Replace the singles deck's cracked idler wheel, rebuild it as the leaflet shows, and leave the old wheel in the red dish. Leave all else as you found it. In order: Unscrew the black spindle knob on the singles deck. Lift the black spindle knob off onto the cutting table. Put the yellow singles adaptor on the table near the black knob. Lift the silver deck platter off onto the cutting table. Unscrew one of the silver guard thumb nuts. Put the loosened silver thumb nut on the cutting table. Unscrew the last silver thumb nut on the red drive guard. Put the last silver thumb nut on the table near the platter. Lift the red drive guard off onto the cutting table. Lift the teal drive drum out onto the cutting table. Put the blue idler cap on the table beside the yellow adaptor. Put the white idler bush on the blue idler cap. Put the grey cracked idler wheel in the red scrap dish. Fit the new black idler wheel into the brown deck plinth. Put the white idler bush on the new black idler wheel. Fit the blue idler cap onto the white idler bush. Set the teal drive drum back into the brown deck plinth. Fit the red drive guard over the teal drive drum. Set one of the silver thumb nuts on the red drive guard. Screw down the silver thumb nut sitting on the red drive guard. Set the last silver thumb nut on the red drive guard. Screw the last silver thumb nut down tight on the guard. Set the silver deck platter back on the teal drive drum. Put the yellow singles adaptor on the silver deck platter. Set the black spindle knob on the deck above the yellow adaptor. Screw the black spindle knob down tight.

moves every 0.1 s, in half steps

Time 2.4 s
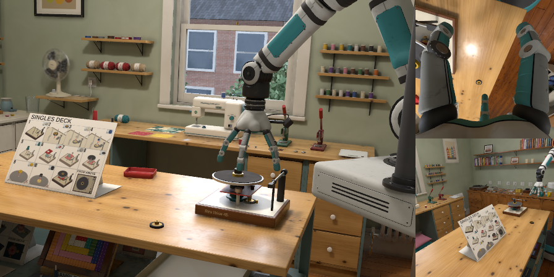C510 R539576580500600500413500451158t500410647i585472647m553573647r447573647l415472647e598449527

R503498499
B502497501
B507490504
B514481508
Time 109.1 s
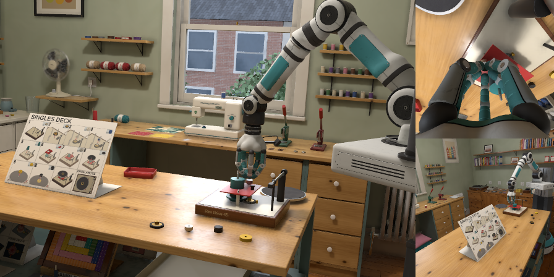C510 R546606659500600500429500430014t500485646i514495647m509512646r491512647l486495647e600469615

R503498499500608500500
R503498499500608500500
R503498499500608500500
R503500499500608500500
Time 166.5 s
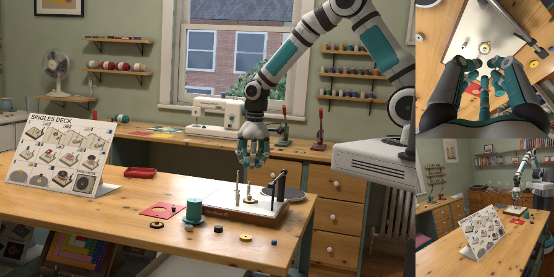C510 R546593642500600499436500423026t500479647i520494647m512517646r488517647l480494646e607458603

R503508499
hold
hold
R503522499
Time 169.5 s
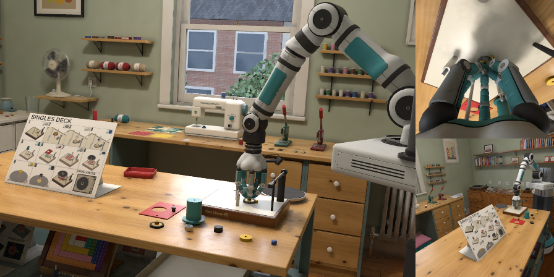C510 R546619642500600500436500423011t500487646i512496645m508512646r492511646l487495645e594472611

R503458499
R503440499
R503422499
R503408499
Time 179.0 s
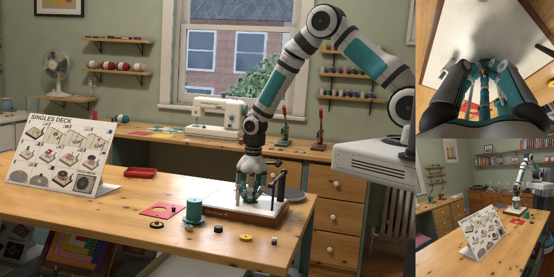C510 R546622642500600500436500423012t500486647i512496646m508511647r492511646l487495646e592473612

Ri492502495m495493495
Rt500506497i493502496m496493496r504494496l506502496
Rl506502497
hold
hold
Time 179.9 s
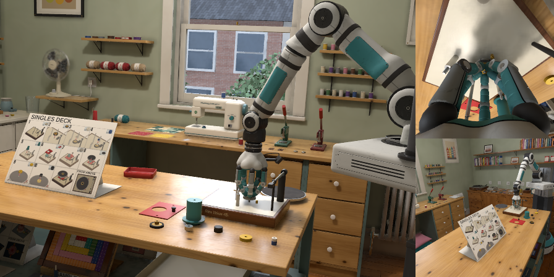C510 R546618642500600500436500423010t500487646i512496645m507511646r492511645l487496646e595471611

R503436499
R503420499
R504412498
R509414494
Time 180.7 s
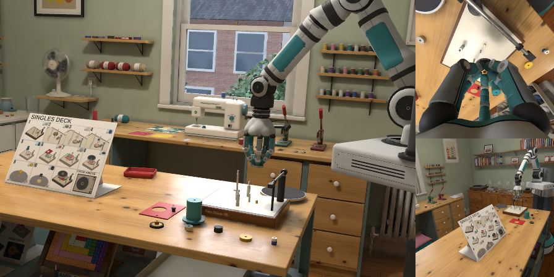C510 R551588639499600500436500423010t500487646i512496645m507511646r492511645l487496646e612454599

R514484493
hold
hold
R503498499
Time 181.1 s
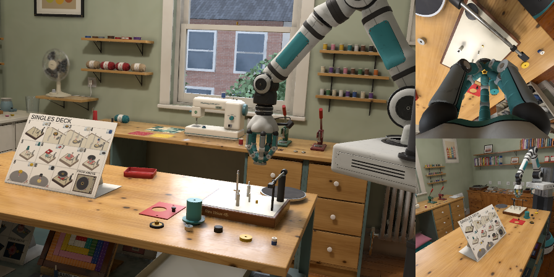C510 R552586638500600500436500423010t500487646i512496645m507511646r492511646l487496646e614452598

B502496501
B505488502
R503498502500502500500 B508478503
B511470505
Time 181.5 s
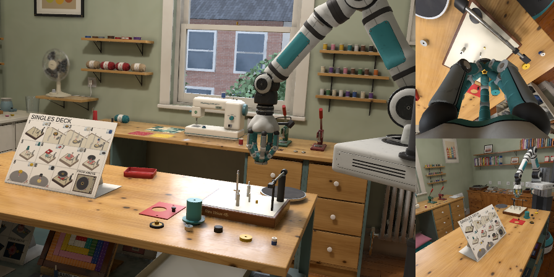C510 R554586641500600500436500423010t500487646i512496645m507511646r492511646l487496646e616452602

B515462507
B518456508
B520450508
B522444509
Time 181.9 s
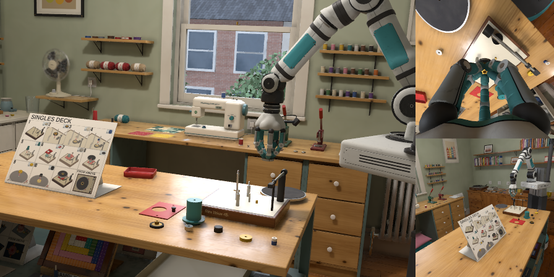C510 R562586657500600500438500422010t500487646i512496645m507511646r492511646l487496646e625452619

B524440510
B525437511
B526435511
B526435511
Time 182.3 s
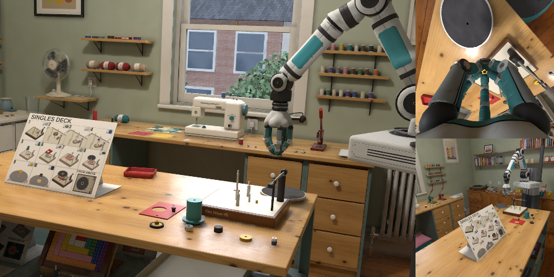C510 R573586679500600500440500420010t500487646i512496645m507511646r492511646l487496646e636452643

B526436511
B525438511
B524441510
B522445509
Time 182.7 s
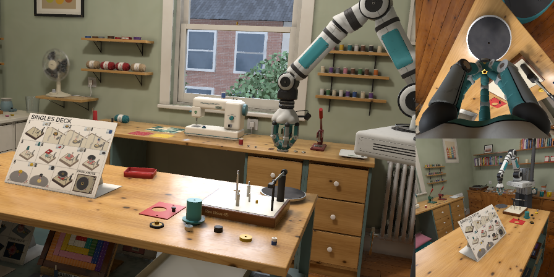C510 R581586699500600500443500418010t500487646i512496645m507511646r492511646l487496646e647452668

B520450509
Rt500507496m496492496 B517456508
B514464506
B511472504
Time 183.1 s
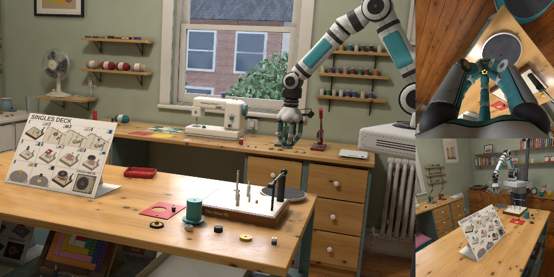C510 R589586719500600500445500417010t500487646i512496645m507510646r492511646l487496646e654452686

B508481503
B504489502
hold
hold
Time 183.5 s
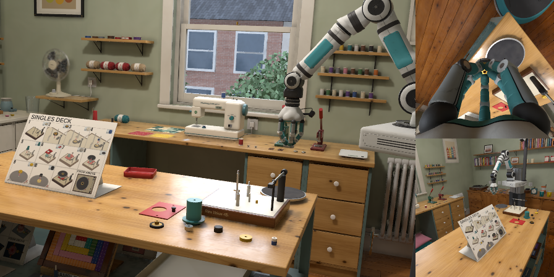C510 R591586724500600500445500416010t500487646i512496645m508510646r492511646l487496646e657452691

hold
hold
hold
hold
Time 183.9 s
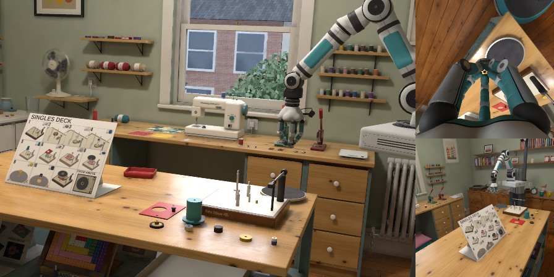C510 R591586723500600500445500416010t500487646i512496645m508510646r492511646l487496646e656452691

hold
hold
B500499501
B502496505
B504492511
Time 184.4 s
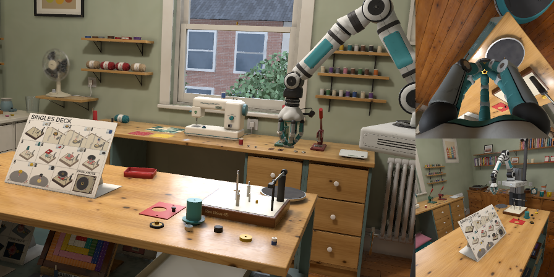C510 R591586723500600500446500416010t500487646i512496645m508510646r492511646l487496646e657452691

B506487518
B509483524
Ri495502497m495492494r503494497l506501497 B511479531
B514474537
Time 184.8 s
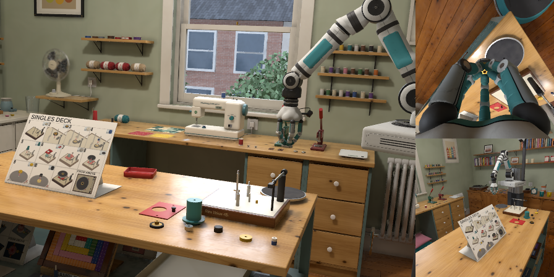C510 R589586723500600500450500413010t500487646i512496645m508510646r492511646l487496646e657452695

B516470543
B518467548
B520463553
B522459558
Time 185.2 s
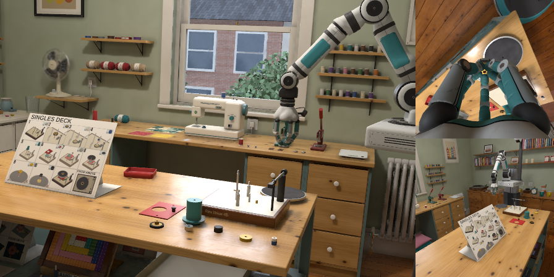C510 R585586721500600500464500407010t500487646i512496645m507510646r492511646l487496646e656452704

B524456563
B526454567
B528451571
B529449575
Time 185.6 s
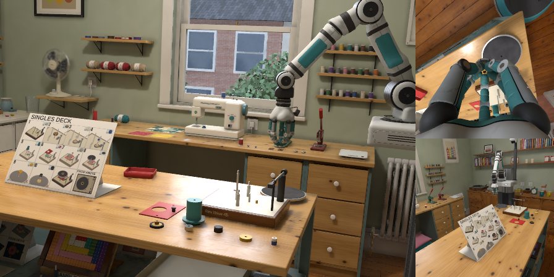C510 R580586718500600500484500401010t500487646i512496645m507510646r492511646l487496646e653452715

B530447578
B532445581
B533444583
B533443584
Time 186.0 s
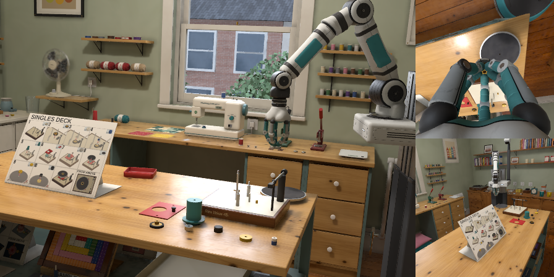C510 R576586714500600500505500400010t500487646i512496645m507510646r492511646l487496646e647452728

B533442585
B534441586
B535441586
B534442586
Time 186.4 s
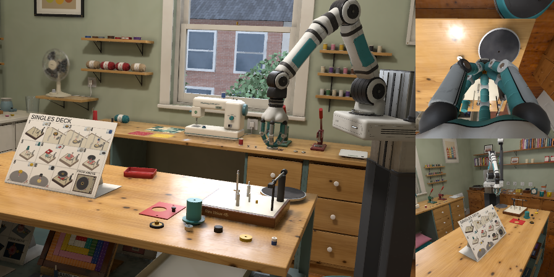C510 R572586708500600500530500405010t500487646i512496645m507510646r492511646l487496646e637452739

B534442585
B533443583
B532444582
B531446580
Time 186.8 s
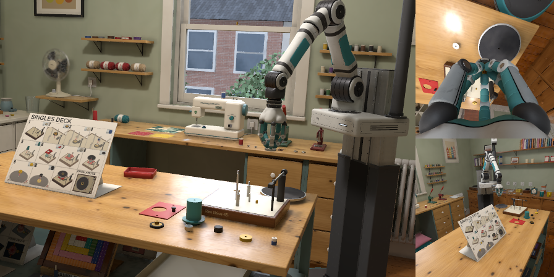C510 R569586700500600500555500417010t500487646i512496645m507510646r492511646l487496646e625452748

B530448577
B529450573
B527452570
B525455566
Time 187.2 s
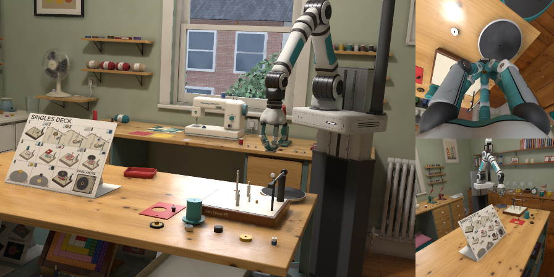C510 R569586694500600500572500431010t500487646i512496645m507510646r492511646l487496646e613452752

B523458561
Rt501507496i495501498m496493496l505502497 B521461556
B519464552
B517468547
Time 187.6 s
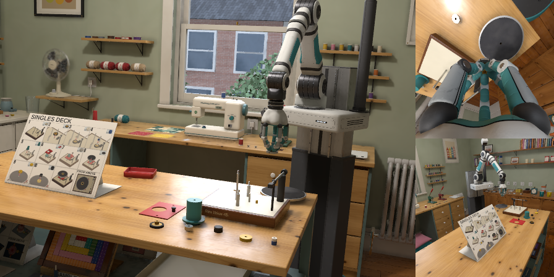C510 R569586689500600500583500445010t500487646i512496646m508511646r492511646l487496646e603452754

B515472541
B513476534
B510480528
B508484522
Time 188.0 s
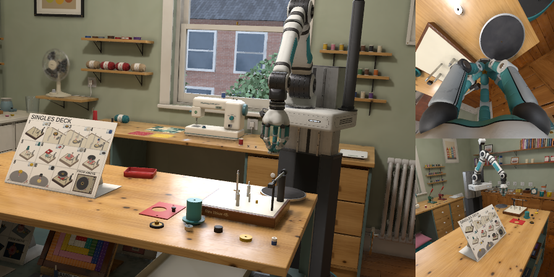C510 R570586686500600500589500454010t500487646i512496646m508511646r492511646l487496646e596452754

B506488516
B503493510
hold
hold
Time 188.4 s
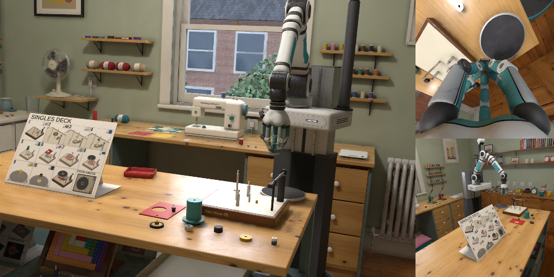C510 R571586685500600500590500457010t500487646i512496646m508511646r492511646l487496646e594452755

hold
hold
hold
hold
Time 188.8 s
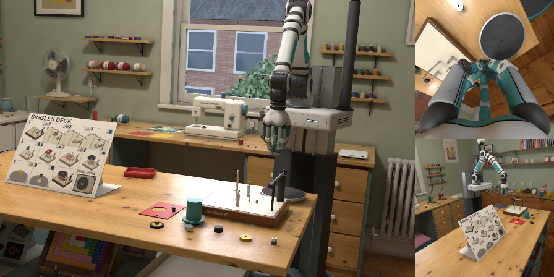C510 R571586685500600500590500457010t500487646i512496646m508511646r492511646l487496646e594452754

hold
R501484503
R497472505
R479470513
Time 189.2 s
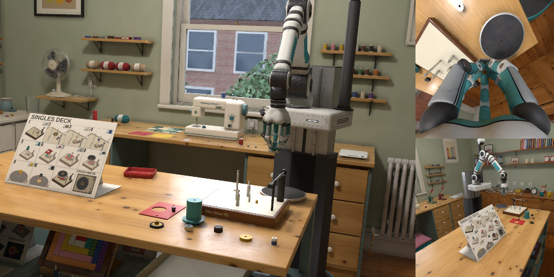C510 R571584685500600500590500457010t500487646i512496646m508511646r492511646l487496646e595451756

R458476523
R432484534t501507496i494501497m495492495l505502498
R413492543
R405498549
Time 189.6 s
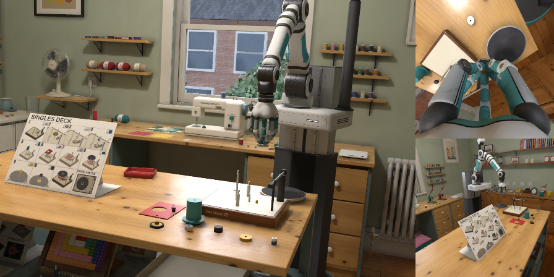C510 R557580691500600500590500457010t500487646i511496646m507511646r492511646l487496646e591450760

R405502549
R405506549
R405510549
R403512548
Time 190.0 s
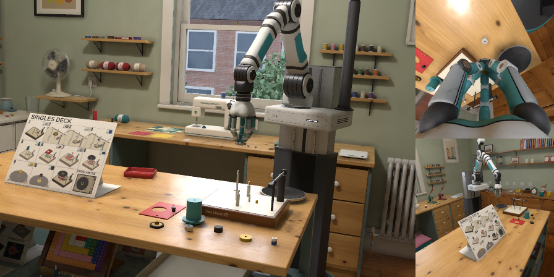C510 R537582701501600500590499457010t500487646i511496646m507511646r492511646l487496646e583452762

R405512549
R405512549
R406514548
R404516547
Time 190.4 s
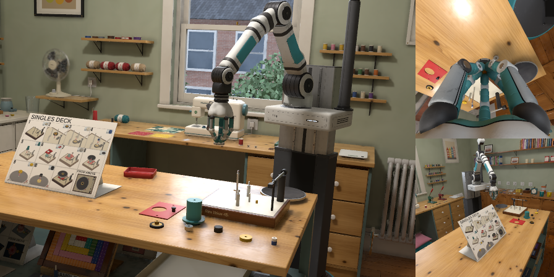C510 R516585711501600500590499457010t500487646i511496646m507511646r492511646l487496646e573455763

R406516548
R406516548
R406516548
R406518548
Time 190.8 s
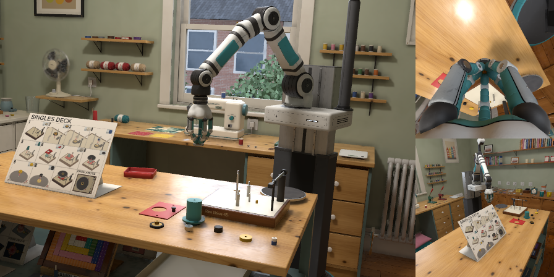C510 R495589721501600500590499457010t500487646i511496646m507511646r492511646l487496646e561462764

R407520546
R407520546t501507496m495493495r504495496l506501497
R408522547
R408522547
